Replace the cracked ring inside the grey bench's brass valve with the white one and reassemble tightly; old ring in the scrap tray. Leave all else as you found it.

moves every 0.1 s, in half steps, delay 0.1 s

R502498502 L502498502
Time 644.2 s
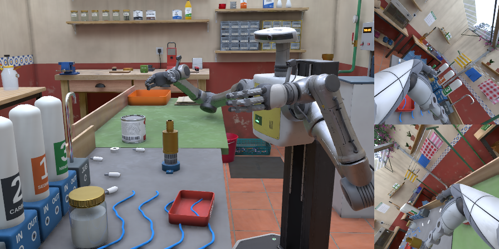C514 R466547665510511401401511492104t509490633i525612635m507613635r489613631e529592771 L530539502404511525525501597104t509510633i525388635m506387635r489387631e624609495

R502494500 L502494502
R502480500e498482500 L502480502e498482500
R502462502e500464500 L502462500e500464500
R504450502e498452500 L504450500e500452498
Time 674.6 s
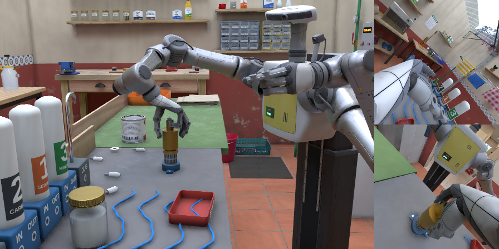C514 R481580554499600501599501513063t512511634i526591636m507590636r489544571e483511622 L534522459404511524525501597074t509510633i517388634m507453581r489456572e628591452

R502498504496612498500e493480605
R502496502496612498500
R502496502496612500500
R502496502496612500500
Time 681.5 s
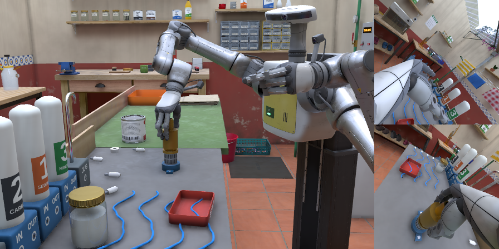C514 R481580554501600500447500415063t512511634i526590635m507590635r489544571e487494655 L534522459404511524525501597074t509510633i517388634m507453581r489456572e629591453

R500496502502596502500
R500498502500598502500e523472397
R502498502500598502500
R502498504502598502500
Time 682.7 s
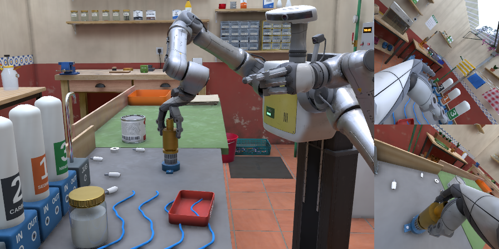C514 R481580554500600500430500572053t513516634i526585636m507585635r489544571e497489611 L534522459404511524525501597074t509510633i517388634m507453581r489456572e628591452

Rt499500500i500499500m500499500
R502498502t501517497i499491498m500492498r500500499
R502498502498492500500t503534491i498483496m499485495r500500497
R502498502498478500500t504544486i497478495m499479493
R500498502500454500500t504542486r500500497e502482522
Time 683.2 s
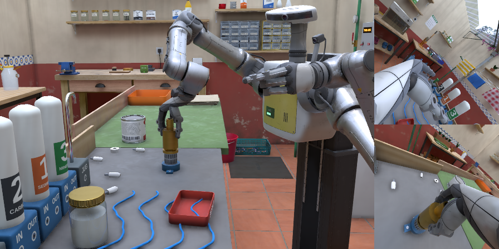C514 R481580554500600500429500571048t513518634i526583635m507582635r489544570e496489612 L534522459404511524525501597074t509510633i517388634m507453581r489456572e628591452

R500496502500428500500t504543486i498475494m500478493r500500497
R500496502500410500500t504543485r500500497
R500498502500404500500t504543485r500501497
R502498502498402500500t504543485i497476494m500479493r500501497
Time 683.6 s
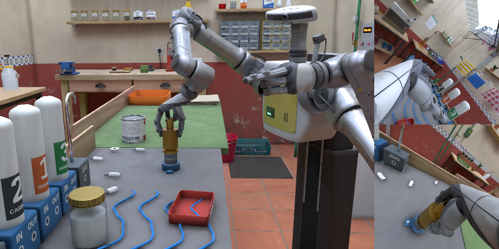C514 R481580555500600501404500530046t513519634i526582635m506581635r489544566e496485621 L534522459404511524525501597074t509510633i517388634m507453581r489456572e628591452

R502498502498402500500t504543485r500501497e480504593
R502498500500404500500t504543485r500501497
R504498500500404498500t504543485
R504498502498406498500t504543485r500501498
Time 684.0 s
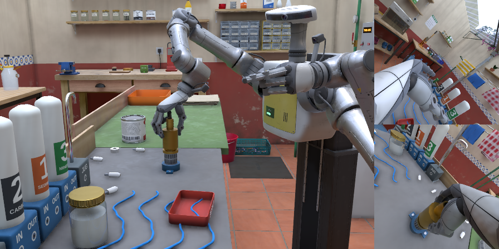C514 R481580555500600501409500459046t513519634i526582635m506581635r489545562e492485640 L534521459404511524525501597074t509510633i517388634m507453581r489456572e628591453

R504498502498410498500t504543485r500501499
R506496501500418498500t504543485
R506492501498436498500t504543485
R506488501498456498500t503543485
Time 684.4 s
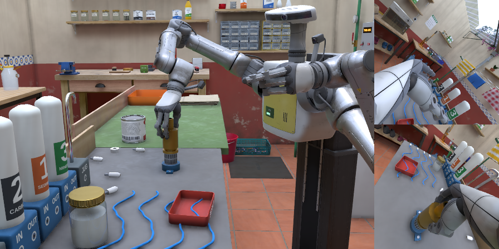C514 R481580555499600501454501411046t513519634i526582635m506582635r489547560e487495657 L533522459404511524525501597074t509510633i517388634m507453581r489456572e629591453

R506488501498478498500t503543485e492526515
Rt503543485e498506502
Rt503543485
Rt503543485
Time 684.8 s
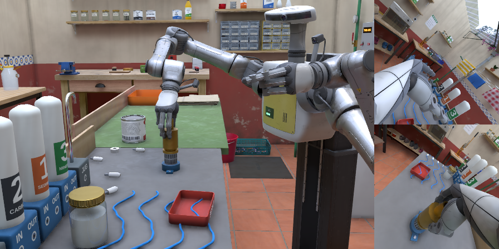C514 R481579555499600500473500404046t513519634i526582635m506582635r489547560e485501661 L533522459404511524525501597074t509510633i517388634m507453581r489456572e629591452

Rt503543485
R506492501t503543485
R506496501t502541486i497477494m500480493
R506498501t501521496i499489498m500490497
Rt500500501i501500500m500500501
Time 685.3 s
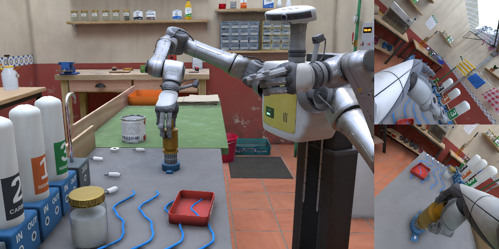C514 R481580555499600500473500404047t513519634i526582635m506582635r489547560e485501661 L534521459404511524525501597074t509510633i517388634m507453581r489456572e629591452

R506498501t500499500i500501500m500501500
hold
Rt500501499i500501500m500500499
Rt500500499i500501500m500501500
Rt499496500i500505500m501505500r500499501
Rt499495500m501507500r500498505
